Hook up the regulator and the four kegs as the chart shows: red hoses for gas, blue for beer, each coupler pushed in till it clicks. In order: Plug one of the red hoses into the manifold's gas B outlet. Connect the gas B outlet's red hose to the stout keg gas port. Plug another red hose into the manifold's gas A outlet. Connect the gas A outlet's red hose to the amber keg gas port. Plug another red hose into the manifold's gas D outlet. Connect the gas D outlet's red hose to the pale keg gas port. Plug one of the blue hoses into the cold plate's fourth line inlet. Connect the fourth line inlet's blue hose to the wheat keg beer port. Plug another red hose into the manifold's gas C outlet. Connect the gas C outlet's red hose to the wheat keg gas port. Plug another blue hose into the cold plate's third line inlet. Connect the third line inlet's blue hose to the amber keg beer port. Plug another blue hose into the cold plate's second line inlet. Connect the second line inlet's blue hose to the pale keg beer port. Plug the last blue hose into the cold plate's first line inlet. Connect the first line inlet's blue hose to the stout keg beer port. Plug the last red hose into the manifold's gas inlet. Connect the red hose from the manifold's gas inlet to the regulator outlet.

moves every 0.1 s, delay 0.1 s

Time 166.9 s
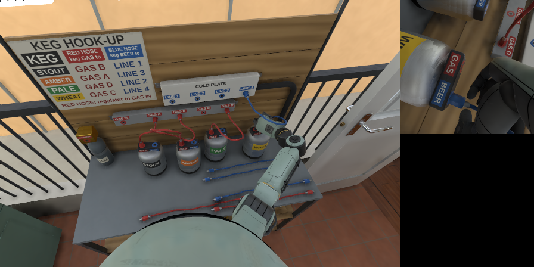C551 R585679417539539583409500542012t522534629i523578630m508552589r486548579e537646292

Rt500504500
Ri501495500
Rt500502500i500495500
Rt500502500i500495500
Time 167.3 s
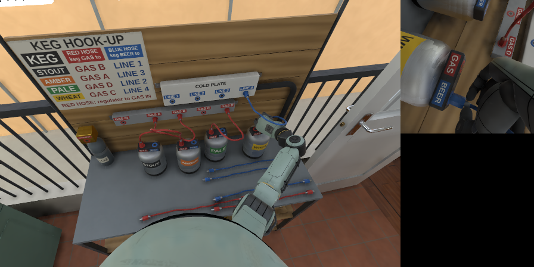C551 R585679417539539583409500542005t522538629i524573630m508552590r486548579e537646292

Rt500502500i500495500
Rt500498500i501495500
Ri501495500
Ri500498500
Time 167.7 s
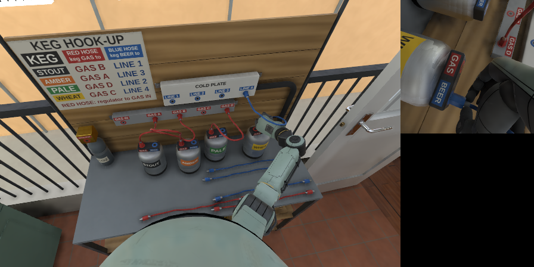C551 R585679417539539583409500542002t522539629i525567631m508552590r486548579e537646292

Rt501507497i501496497m500500499r500500499
Rt501514495i502491494m500500496r500500497
Rt501512496i502492495r500500496
Rt501510496m500500496
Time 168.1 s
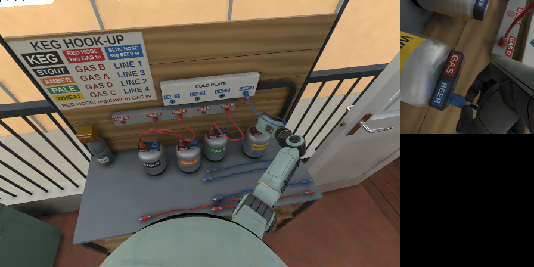C551 R585679417539539583409500543000t523541628i526565630m508552587r486548577e537646292

Rt501512495i501489494m500500496r500500497
Rt501514493i502486492m500500496r500500497
Rt502516493i503485492m500500496r500501497
Rm500500496r500501497
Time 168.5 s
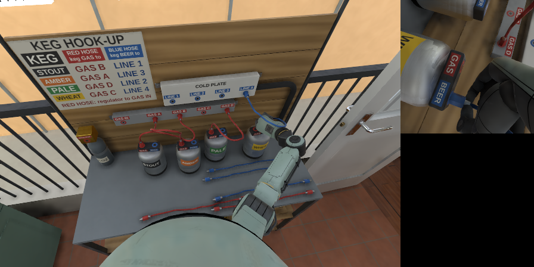C551 R585679417539539583409500542000t523542628i525565630m508552582r486548573e537646292

R499501500t502516492i503485491m500500496r500501497
R499504500t501512495i502488494m500500496r500501497
R499506500t501510496i502490495r500501497
R499508500t502513494i503488493m500501498
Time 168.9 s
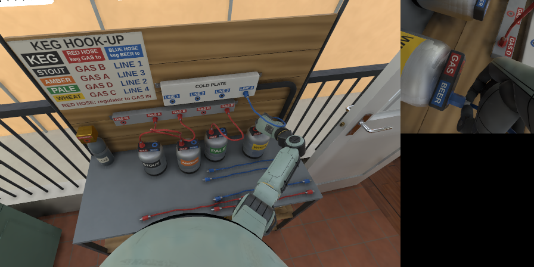C551 R585679418539539583409500542000t522542628i525565631m508552577r486550570e537646292

R500509500t502515492i503485491m500502499r500501498
R500509500t503517491i504483490r500502499
R500508500t503519490i504482488
R500505500t503521489i504480487
R499502500
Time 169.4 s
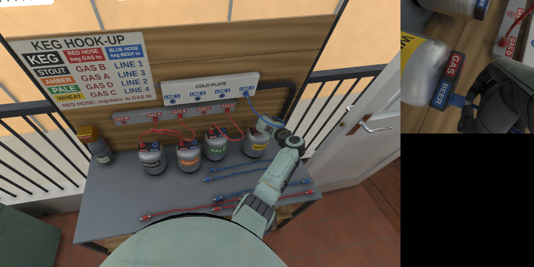C551 R585680418539539583410499543000t521543628i525565631m508554576r486552567e538645293

R499500499
R499498499
hold
hold
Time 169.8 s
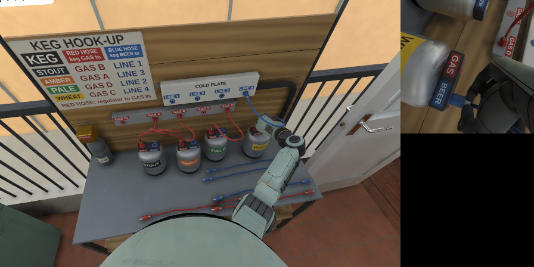C551 R584679417539540583409500542000t522543628i525565631m508554576r486552567e537646292

Rt503519490i504481488r500499500
Rt502510495i502492493m500499505r500498504
R500498500t501497499i499507498m500499507r500499506
Rt500490502i498514500m500497510r500497509
Rt500488502i498515500m499499509r500498508
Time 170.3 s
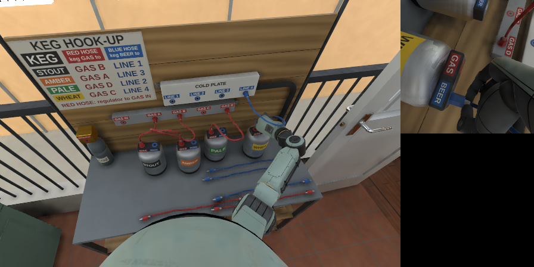C551 R585679417539539583409500542000t523542628i525569629m508553581r486550572e537646292

Ri498510501m499500507r500499506
Rt500497499i500503500r500500503
Rt500501499i500499500
hold
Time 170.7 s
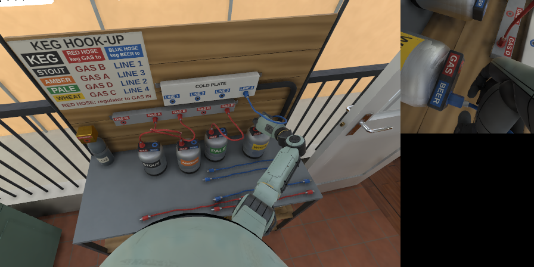C551 R584679417539539583409500542016t522532629i523581630m507552590r486549579e537646292

hold
hold
hold
R499499496
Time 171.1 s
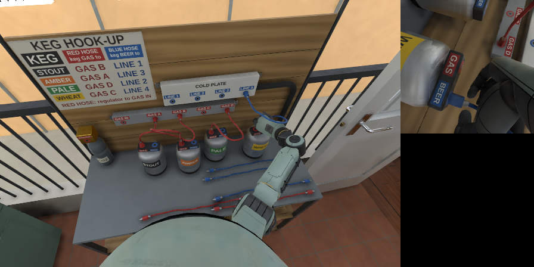C551 R584679417539539583409500542014t522533629i523580630m507552590r486548579e537646292

R495496487
R490492478
R488486471
R489480466
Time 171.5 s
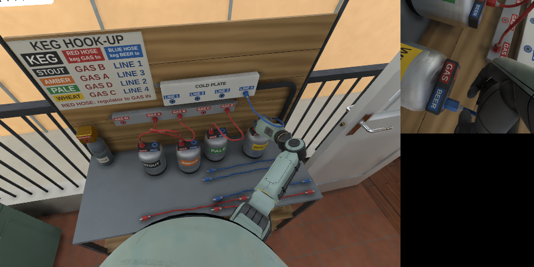C551 R581676410539540583409500543014t522533629i523580630m507552590r486548579e534650287

R492477463
R495478460499501503500
R498485455497503506500
R500494451496505508500
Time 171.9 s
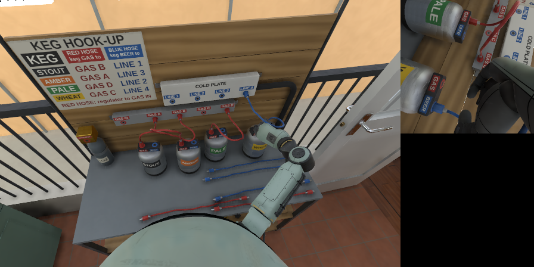C551 R579667392539542582410498544014t522533629i523580630m507552590r486548579e527657275

R500501450495506510500
R497505452493507511500
R489508455491507512500
R478510461488506512500
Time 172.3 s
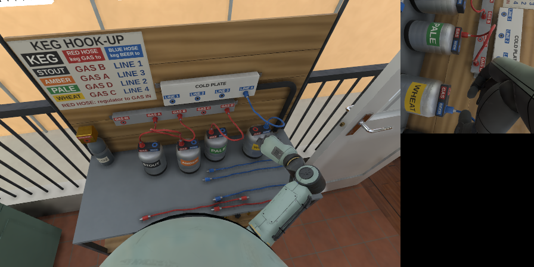C551 R577668370539555574416489553014t522533629i523580630m507552590r486548579e521662263

R467512470486505512500
R460514478485504511500
R456515483485503510500
R455515486485503510500
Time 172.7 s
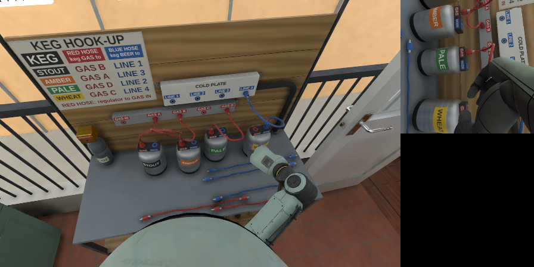C551 R562674357533575557422488562014t522533629i523580630m507552590r486548579e512665256

R455515487485503510500
R454515487485502510500
R454515487485502510500
R455515487484502510500
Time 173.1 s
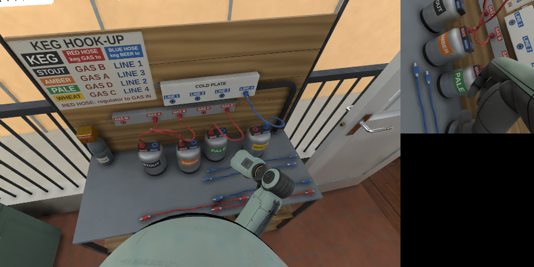C551 R541682350524590537427492568014t522533629i523580630m507552590r486548579e505666251

R455516486485502510500
R455516486485502510500
R455516487485503510500
R455516488485503510500
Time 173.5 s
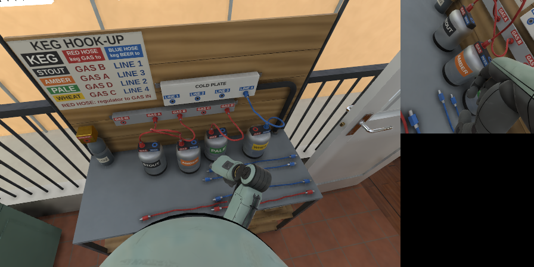C551 R521689342511598513431498572014t522533629i523580630m507552590r486548579e501667248

R455516487485502510500
R456516486486502511500
R456517486486503511500
R455517487485503510500
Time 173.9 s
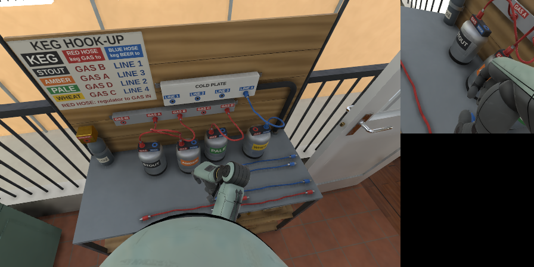C551 R500697335497599490434505575014t522533629i523580630m507552590r486548579e499667245

R455517487485502510500
R456517487486503511500
R456518487486503511500
R455518487487503511500
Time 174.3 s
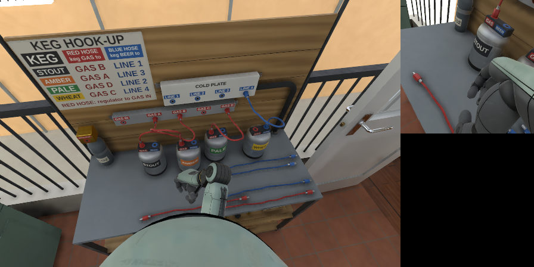C551 R479704328482593468436514575014t522533629i523580630m507552590r486548579e498667244

R454516488491503511500
R453515488496503511500
R453514489501503511500
R456517491505503510500
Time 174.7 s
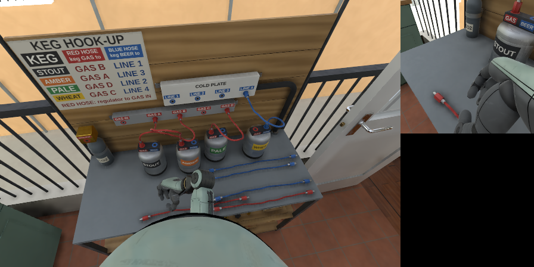C551 R458711322468585458436513576014t522533629i523580630m507552590r486548579e498667241

R463523494506504509500
R473528496505503507500
R486529498504502504500
R495523500
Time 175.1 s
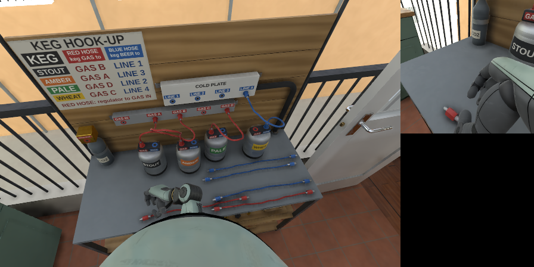C551 R443722319458583464438502578014t522533629i523580630m507552590r486548579e499666234

R499512500
R500503501501501501500
hold
hold
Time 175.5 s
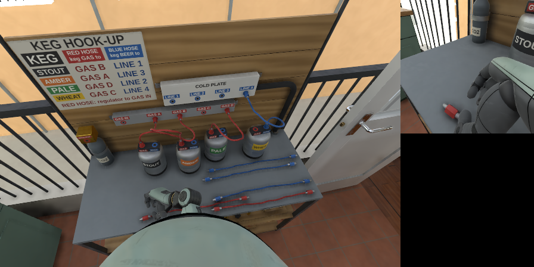C551 R442727319456583466439500579014t522533629i523580630m507552590r486548579e499666234

R494506496
R488512492
R486515490
R486515491
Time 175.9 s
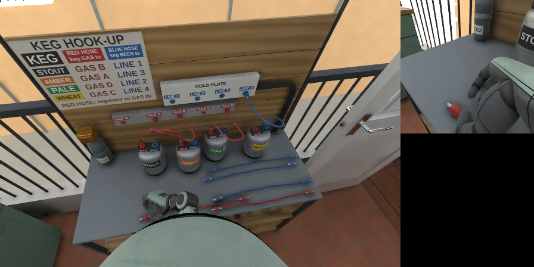C551 R439730317456583466439500579014t522533629i523580630m507552590r486548579e500666233

R490516494
R495515497
R498512499
R499510500
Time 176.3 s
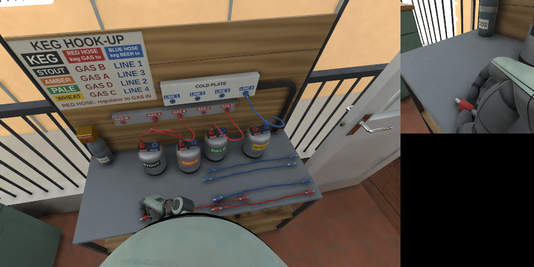C551 R435737315456583466439500579014t522533629i523580630m507552590r486548579e501666233

R500506500
hold
hold
Rt500501500i500499500
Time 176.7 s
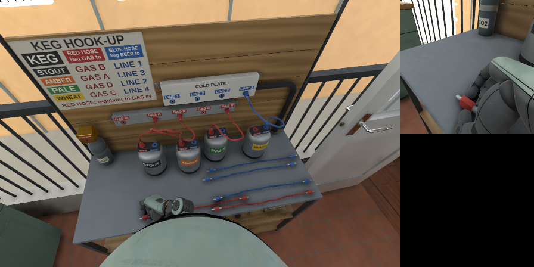C551 R435738315456583467439499579013t523533629i523580630m507552590r486548579e501666234

R500504499t499504500i500495500
hold
R501505500t499504500i500495500
R500506500t499498500i500499500
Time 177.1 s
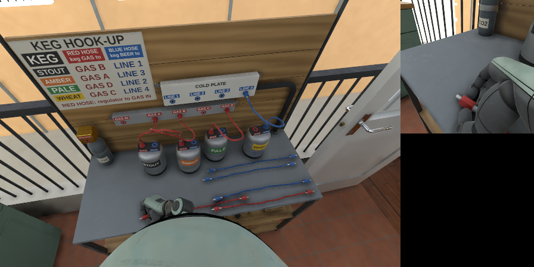C551 R434738315456584467439499579010t523536629i523576631m507552590r486548579e501666234

Rt500503499i501496498m500500498r501500499
R500506499t500508497i502492496m501500496r501500497
Rt500511496i502489495r501500496
R501505498m500500496
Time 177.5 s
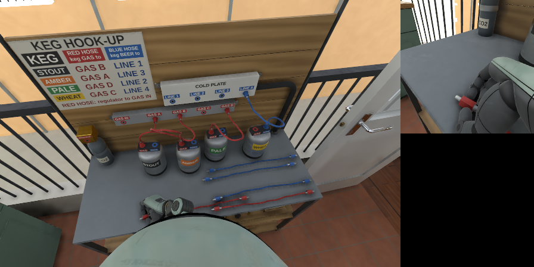C551 R434739316456584468439499579007t523537628i524574630m508552587r486548577e501666234

R501502498t501511496i502489495m500500496r500500496
R502490498497501501500m500500496
R501476500498502500500t501511496m500500496r500500497
R503463506499507498500t501509497i501492497m500500496r500501497
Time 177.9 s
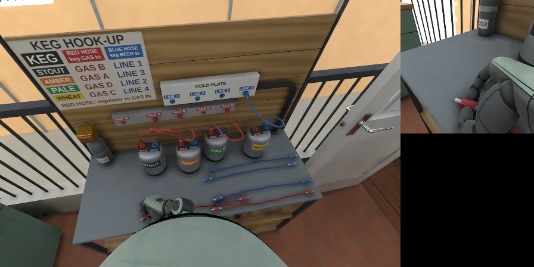C551 R435735315456583467439500580004t522539627i525572629m508552582r486548573e501666233

R506457510499511497500t501511496i501490496m500500496r500501497
R507456513498514496500m500500497r500501497
R508457516498516495500t502512495i501489495m500501497r500501498
R509457517499517494500r500501498
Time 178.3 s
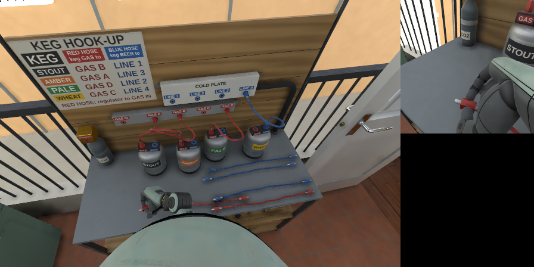C551 R437717320455585473455504589004t521539628i524571630m508553578r486549569e502665228

R509456518499518494500
R508455518499518495500i502489495m500501499r500502499
R509454518500517495500
R509453518501517494500
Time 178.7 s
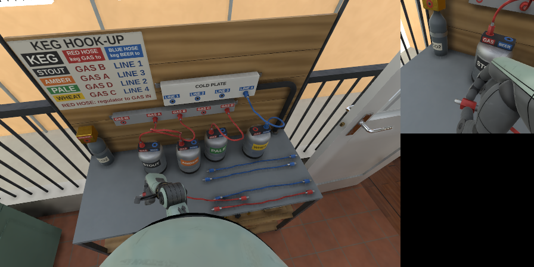C551 R442697329456589485482508598004t521539628i524571630m508554576r486551568e503665228

R509453519502517494500
R509452519504517495500
R509452518505516495500
R509452517506515495500
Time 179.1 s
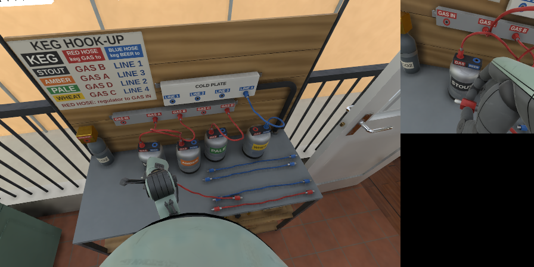C551 R446676337461592500509504600005t521539628i524571630m508554575r486552568e501666237

R509452518507515495500
R509452518508514496500
R508452517508514496500
R508452517509514495500
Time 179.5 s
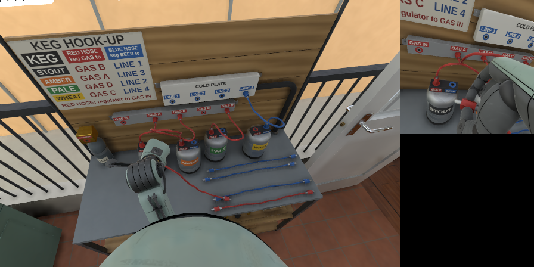C551 R451655346468593519531491595005t521539628i524571630m508554575r486552568e495666250

R508453517510513495500
R509453518510513495500
R511458518510514495500
R519478518507515496500
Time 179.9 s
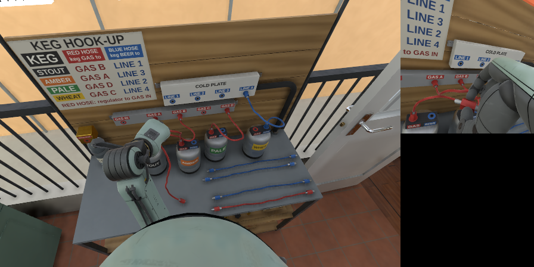C551 R456634354480590539549475583005t521539628i524571630m508554575r486552568e484663265

R528500518504517498500
R535515519503517498500
R539522521502516497500
R540520524502515496500
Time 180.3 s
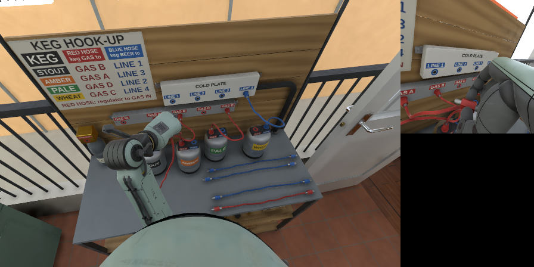C551 R469634363494588547567469567005t521539628i524571630m508554575r486552568e483662268

R540515527503514495500
R539509530504513494500
R538505533505512492500
R537503534505512491500
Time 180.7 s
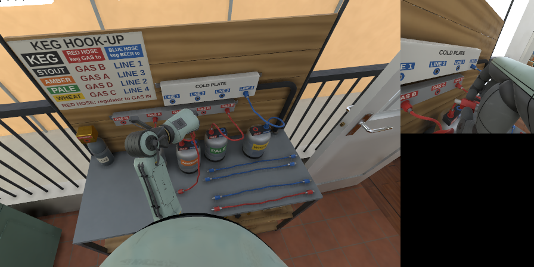C551 R488640376510586551577461550005t521539628i524571630m508554575r486552568e486663269

R534503534505512491500
R527503536506514491500
R520504537506515491500
R512505535505515491500
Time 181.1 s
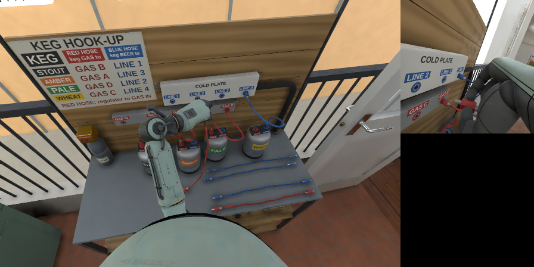C551 R502641391532579553579448531005t521539628i524571630m508554575r486552568e486660278

R507507532504514492500
R505514527503512493500
R505524522503509494500
R503532515502506497500
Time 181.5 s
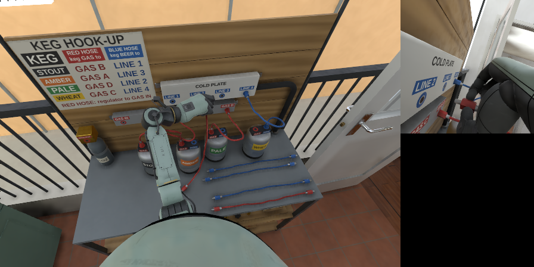C551 R506646404551571549577437512005t521539628i524571630m508554575r486552568e482654291

R502536508
R501537503500500500500
R501536502
R501531502
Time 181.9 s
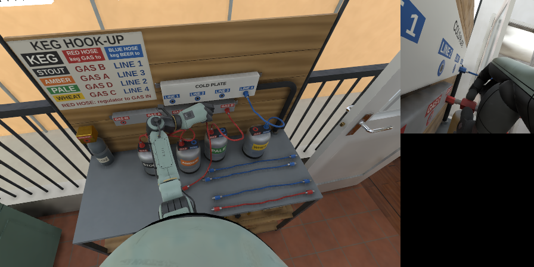C551 R507662408554569548576436508005t521539628i524571630m508554575r486552568e482652293

R500524502
R500515501t502510496i502491496
Rt501507498i501494498r500500499
Rt501505498i501495498
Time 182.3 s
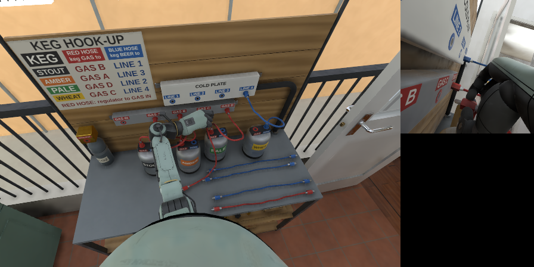C551 R508671408554570548576436508005t521539628i525571630m508554575r486552568e482652293

Rt502507497i501494497
Rt502509496i501492496
R499500501500499500500t502508497i501493497
R498500505502494500500t501505498i501495498
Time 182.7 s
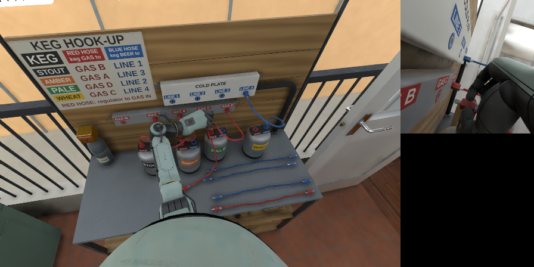C551 R507671408553570548576436509005t521539628i524571630m508554575r486552567e482653293

R497500509505489500500
R497500512506488501500t501506497i501494497
R497499513505490501500
R497499512t501508497i501493497r500500501
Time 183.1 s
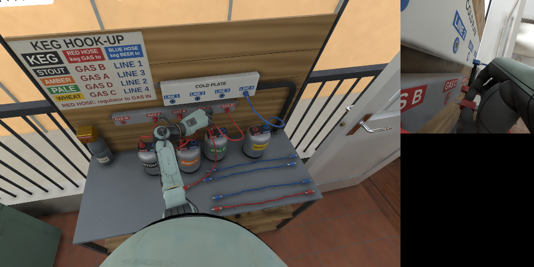C551 R506671413544567559575436516005t521538628i524571630m508554575r486552567e484655289

R498500509t501509497i501492496
R498500507502501500500t502510496i502491495
R498500505502502500500t502506498i501494498
R499501503
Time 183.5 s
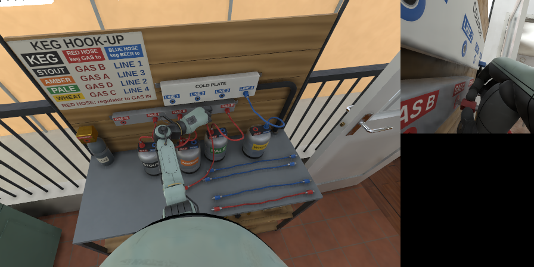C551 R505671417543566562575436516005t520539628i524571630m508554575r486552568e484654291

Rt502507497i501493497
R499500502t502509497i501492496
Rt503510496i502491495
Rt503511495i502489494
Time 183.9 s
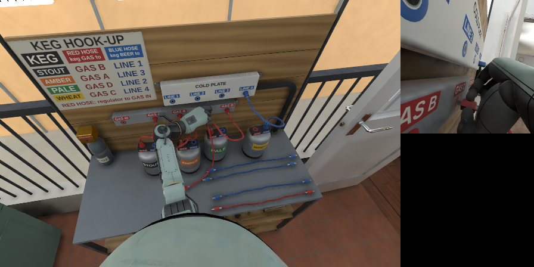C551 R505671417543566562575436515005t520539628i524571630m508554575r486552568e484654292

Rt503512495
hold
R499501503501500500500t504518492i503484492m500500501
R499501505501499500500t504520490i504482490
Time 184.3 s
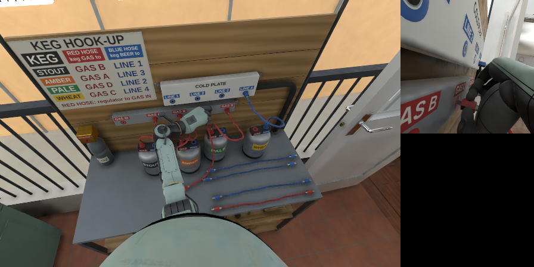C551 R505671418543566562575436515005t520539628i524571629m508554575r486552568e484654292

R499501507501499500500t505521490i504481490
R498501507502501500500
R497501508502502500500
R496501510502502500500m500500499
